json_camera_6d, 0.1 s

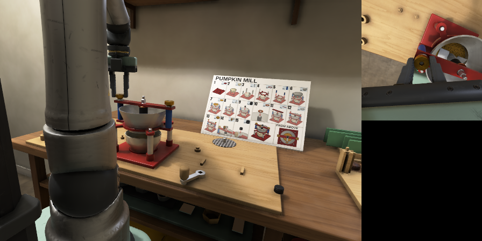R -206 -91 694, -5 96 27, 100 3 7, 29. Base. Camera 1117, 5 -96 -26
{"arm": {"position": [-0.206, -0.091, 0.694], "rotation": [-0.061, -0.269, 0.961, 0.997, 0.029, 0.072], "gripper": 0.029}, "base": [0.000, 0.000, 0.000]}

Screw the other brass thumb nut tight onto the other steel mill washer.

{"arm": {"position": [-0.206, -0.091, 0.694], "rotation": [0.390, -0.225, 0.893, 0.919, 0.151, -0.363], "gripper": 0.000}, "base": [0.000, 0.000, 0.000]}
